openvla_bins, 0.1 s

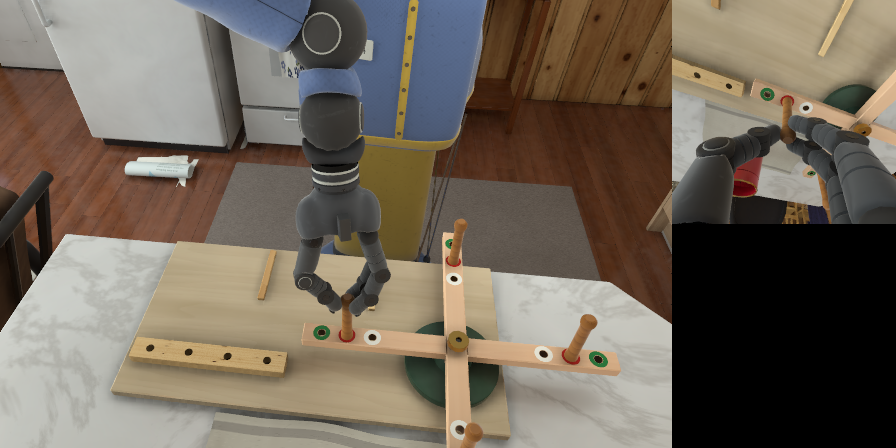R 12 107 715, 6 88 46, 98 -14 13, 6, tips 0 -14 174, 15 14 177, -15 14 177. Base. Camera 764, 0 -69 -72

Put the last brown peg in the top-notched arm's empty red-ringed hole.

128 128 128 128 128 128 0 128 128 128 128 128 128 128 128 128 128 128 128
